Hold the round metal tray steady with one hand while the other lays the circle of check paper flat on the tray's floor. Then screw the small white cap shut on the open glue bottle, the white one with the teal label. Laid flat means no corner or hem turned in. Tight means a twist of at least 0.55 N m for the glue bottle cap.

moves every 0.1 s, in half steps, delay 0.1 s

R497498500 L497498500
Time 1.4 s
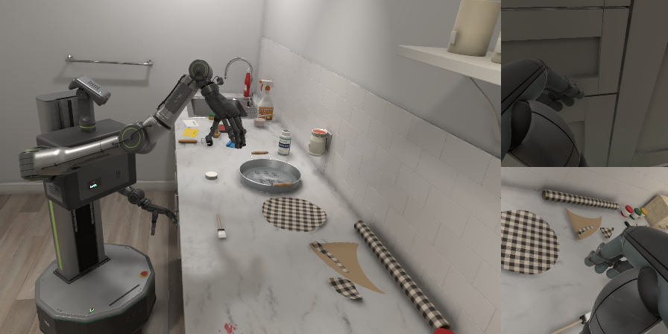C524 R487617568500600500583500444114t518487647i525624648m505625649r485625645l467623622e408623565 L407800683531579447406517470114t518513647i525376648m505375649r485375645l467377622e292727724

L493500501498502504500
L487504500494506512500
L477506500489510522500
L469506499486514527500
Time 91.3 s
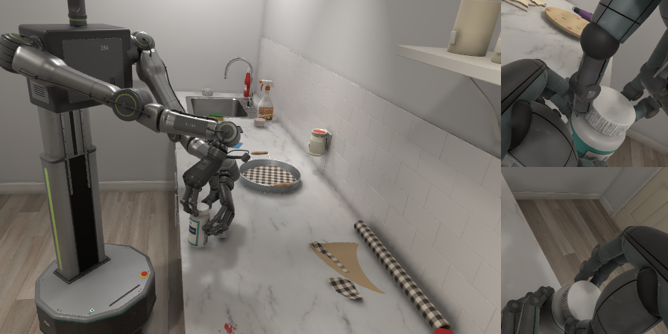C524 R473655508500600500430500428043t518527648i528586649m507589649r488549568l474549561e409586550 L473669508435550443434500575056t518484648i525410649m505409649r485414645l467413630e437630623

Rt504536488m500483495r500501499l500501499
Rt501518496i499489498m500492498
Rt499500500i500500501m499500500r500499500l500499500
Rt500499500i500501500m500501500r500499501l500499501
hold
Rt500500499i500500499m500501500 Lt502458489
Rt500499500i500501500
Rt500495500i499505500m500505500r500500501l501500501
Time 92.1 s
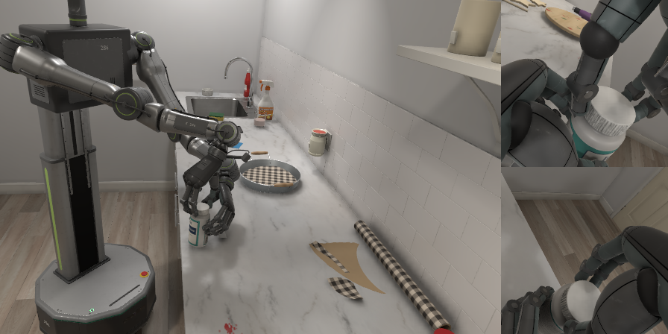C524 R473654508500600500430500428048t518525648i529589649m507592649r488549568l474549561e409585550 L473669508435550443434500575056t518484648i525410649m505409649r485414645l467413630e437630623

Rt500490500i499508500m500507500r500500504l500500503
Rt500493500i499506500r500499504l500499504
Ri500502500m500502500
R490496503500494500500i500499500m500499500r500500502l502497504
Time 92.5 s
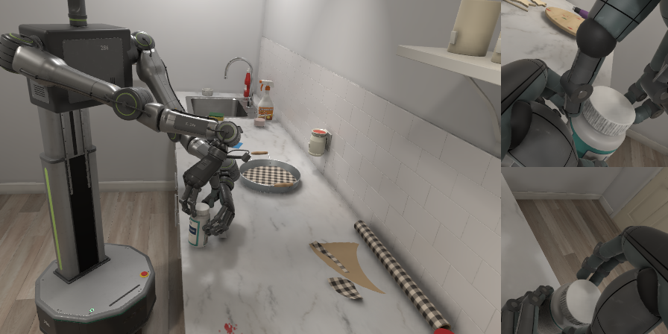C524 R473654508500600500430500428063t518517648i528596649m507598649r488549572l473548564e409585550 L473669508435550443434500575056t518483648i525410649m505409649r485414645l467413630e437630623

R491496502500484500500m500498500r500500502l502498504
R490498503500478500500m500497500r500500502
R487498503500474500500r500500502l500500502
R490498503499474498500r500500502l500500502
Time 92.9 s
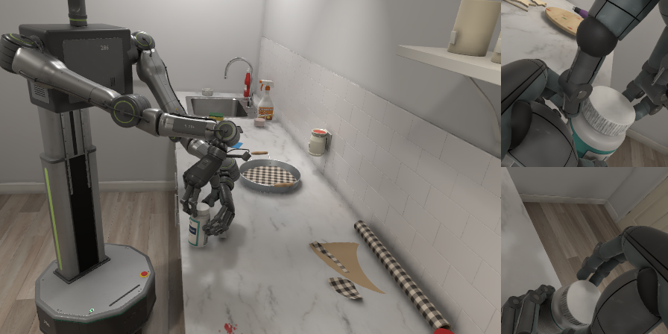C524 R473654508500600500435500424062t518516648i528595649m507597649r488548575l475546569e406594550 L473669508435550443434500575056t518483648i525410649m505409649r485414645l467413630e437630623

R492498503499472498500r500500502
R495498504500472500500r500500502l500501501
R494498502500474500500r500500502
R496498501500472500500
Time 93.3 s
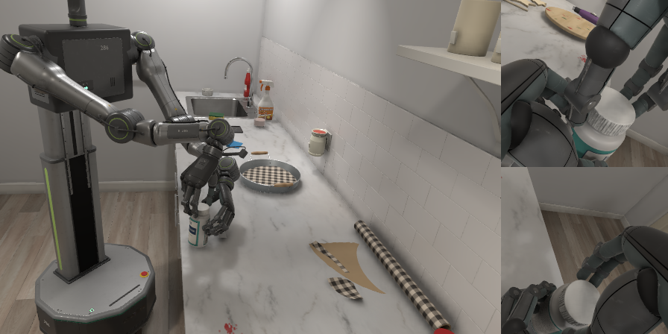C524 R472654508500600500449500414061t518516648i528595649m507595649r488548577l475546571e402606551 L473669508435550443434500575056t518483648i525410649m505409649r485414645l467413630e437630623

R496498501500460500500
R496498501499442498500
R495498504499426498500
R495500504499414498500
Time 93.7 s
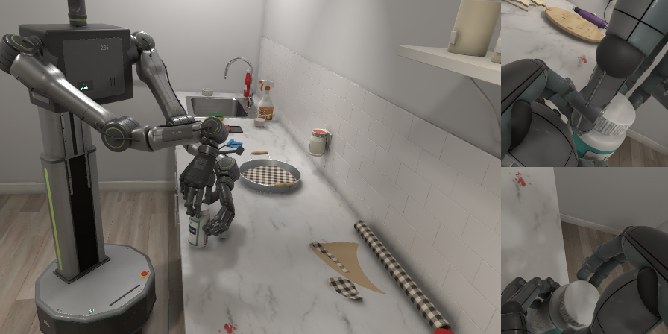C524 R472654508500600501470501405061t518516648i528595649m507595649r488548578l474547571e397615553 L473669508435550443434500575056t518483648i525410649m505409649r485414645l467413630e437630623

R496498501499406498500
R496500501499398498500
R497498500499394498500
R497498500499390498500
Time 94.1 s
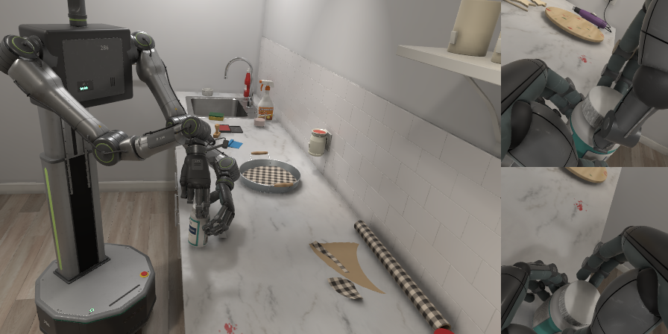C524 R472654509500600501523501403061t518516648i528595649m507595649r488548578l474547571e387630555 L473669508435550443434500575056t518483648i525410649m505409649r485414645l467413630e437630623

R497498500500386500500
R496498501502384499500
R496498501502382499500
R496496501503384498500
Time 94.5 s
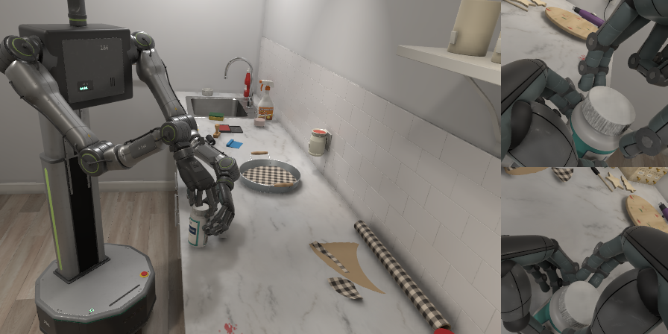C524 R472654508498600499579501439061t518516648i528595649m507595649r488548578l474547571e378637547 L473669508435550443434500575056t518483648i525410649m505409649r485414645l467413630e437630623

R497496500503386498500
R498496501504388499500
R498496501504390499500
R498496501504394499500
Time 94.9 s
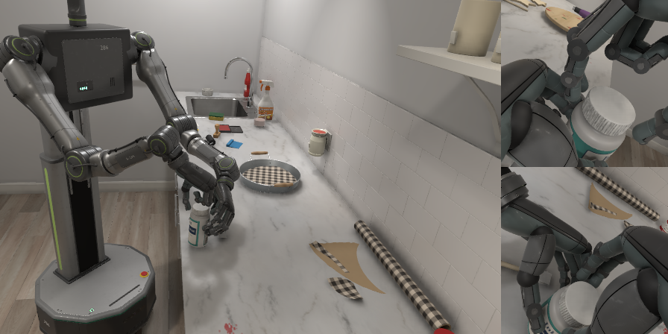C524 R472655508499600498600501503061t518516648i528595649m507595649r488548578l474547571e374633532 L473669508435550443434500575056t518483648i525410649m505409649r485414645l467413630e437630623

R498494501504400499500
R497494502504406499500
R497494502504418499500 Lt501458489r501505499
R498494504503436500500
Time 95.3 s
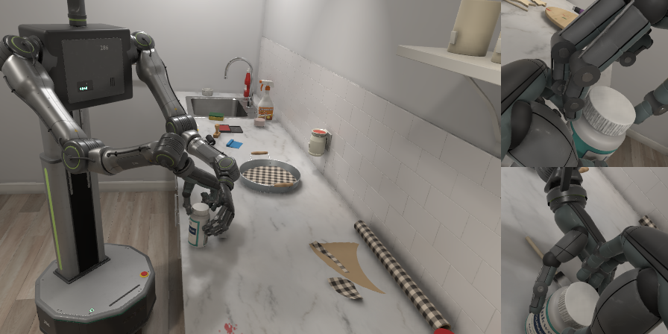C524 R472655508500600499580501560061t518516648i528595649m507595649r488548578l474547571e379621522 L473669508435550443434500575056t518483648i525410649m505409649r485414645l467413630e437630623

R497494502503450500500
R497494502501456502500
R497496502500458500500
R497496505500462500500
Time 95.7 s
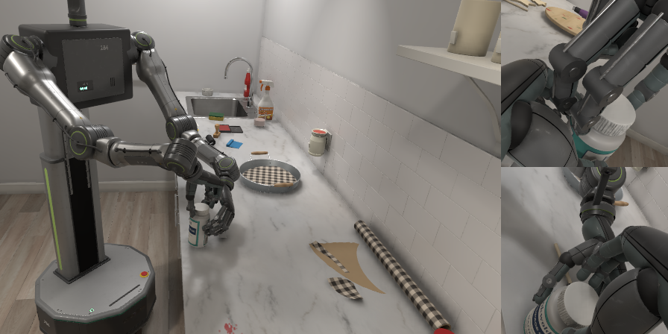C524 R472655508500600500554500584061t518516648i528595649m507595649r488548578l474547571e386608519 L473669508435550443434500575056t518483648i525410649m505409649r485414645l467413630e437630623

R495496507500474500500
hold
hold
hold
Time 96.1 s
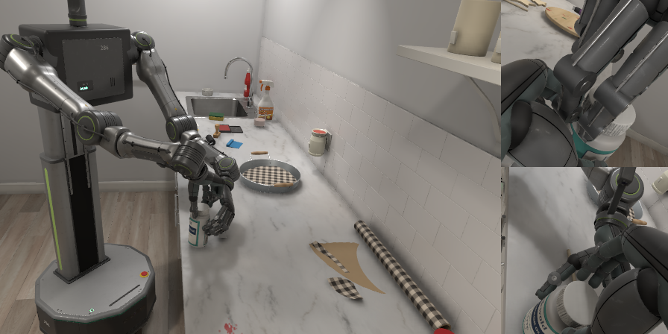C524 R473655508500600500538500593061t518516648i528595649m507595649r488548578l474547571e392597519 L473669508435550443434500575056t518483648i525410649m505409649r485414645l467413630e437630623

hold
hold
R494496505
R492496506
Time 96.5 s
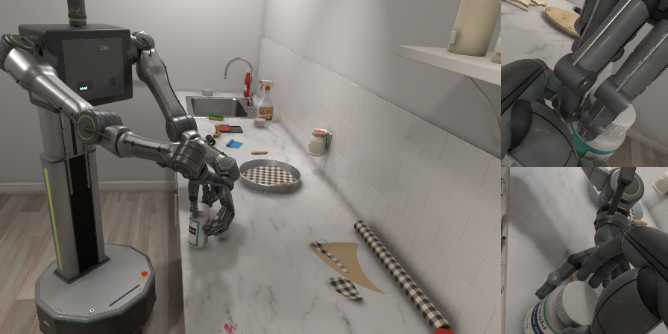C524 R473654508500600500538500593061t518516648i528595649m507595649r488548578l474547571e392597519 L473669508435550443434500575056t518483648i525410649m505409649r485414645l467413630e437630623

hold
hold
hold
hold
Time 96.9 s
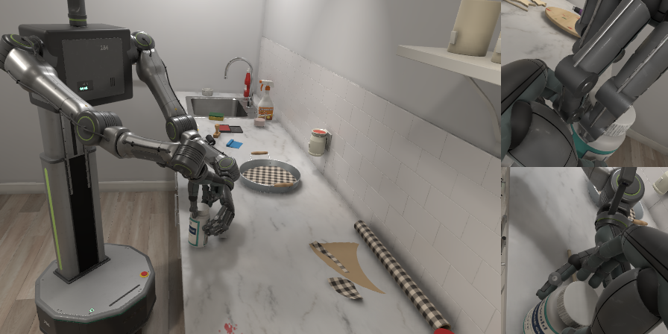C524 R472654508500600500538500593061t518516648i528595649m507595649r488548578l474547571e392598519 L473669508435550443434500575056t518483648i525410649m505409649r485414645l467413630e437630623

Rt500504500i500496500m501496500
Rt500505500i500495500m501495500
Rt500505500i500495500m500495500
Rt500504500i500494500m500495500
Rt500504500i500494500m500495500
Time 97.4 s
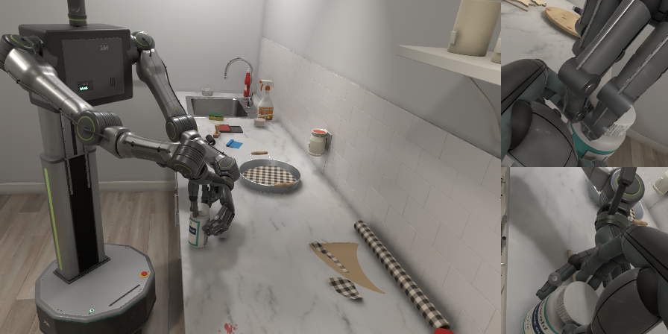C524 R472654508500600500538500593052t518520648i528590649m508590649r488548578l474547571e392598519 L473669508435550443434500575056t518483648i525410649m505409649r485414645l467413630e437630623

Rt500499500i500494500m500495500
Rt500498500i500499500m500495500
Rt500502500i500498500m500499500
Rt501520497i499492498m500494498r500500498l501500498
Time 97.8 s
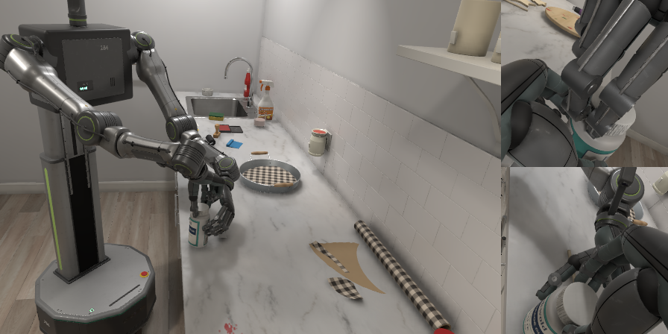C524 R472654508500600500538500593048t518519648i528586650m508585649r488548578l474547571e392598519 L473669508435550443434500575056t518483648i525410649m505409649r485414645l467413630e437630623

Rt503535492i499484496m499488496r500500496l501500497
Rt504541487i498479494m499482493
Rr500500497l501501497
Rt504540487i497477494m500480493r500500497l501501497
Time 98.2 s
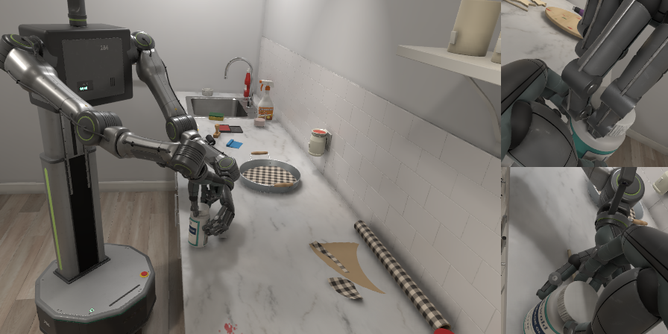C524 R472654508500600500538500593043t518524648i529585649m507585649r488548575l475547568e392598519 L473669508435550443434500575056t518483648i525410649m505409649r485414645l467413630e437630623

Rr500500497
R494496505500510500500r500501497l500500497
R494496505500524500500t503533491i497481495m499484495r500501497
R494496505500538500500t502529493i498484496m499486496r500501497l500500497
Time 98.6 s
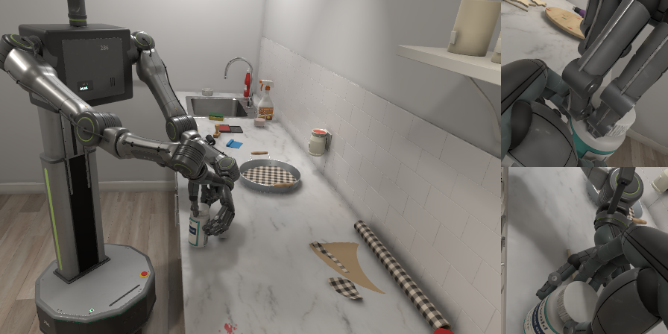C524 R472654508500600500540500592043t518524648i529585650m508584649r488549571l475548564e392598519 L473669508435550443434500575056t518483648i525410649m505409649r485414645l467413630e437630623

R494496505500546500500t503529492r500501497l500501497
R494496505502548499500m500486495
R497496505502554499500t505531492i497483496m500485495r499501498l500501499
R497496505500568500500t506535490i497481495m500483494r499501498l500501499
